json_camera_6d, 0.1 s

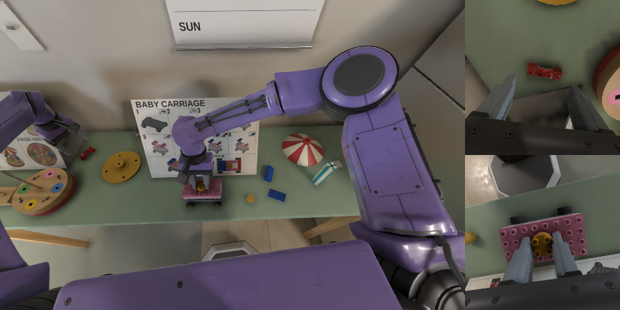R -104 96 559, 1 73 68, -100 1 0, 31. L -629 -44 678, -11 51 85, -42 75 -50, 76. Base. Camera 617, 0 -55 -83
{"right": {"position": [-0.104, 0.096, 0.559], "rotation": [0.008, 0.678, -0.735, -1.000, 0.011, -0.001], "gripper": 0.031}, "left": {"position": [-0.629, -0.044, 0.678], "rotation": [0.901, 0.415, -0.128, -0.419, 0.755, -0.505], "gripper": 0.076}, "base": [0.000, 0.000, 0.000]}

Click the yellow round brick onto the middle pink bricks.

{"right": {"position": [-0.104, 0.096, 0.560], "rotation": [0.008, 0.678, -0.735, -1.000, 0.011, -0.001], "gripper": 0.019}, "left": {"position": [-0.629, -0.044, 0.678], "rotation": [0.901, 0.415, -0.128, -0.419, 0.755, -0.505], "gripper": 0.076}, "base": [0.000, 0.000, 0.001]}
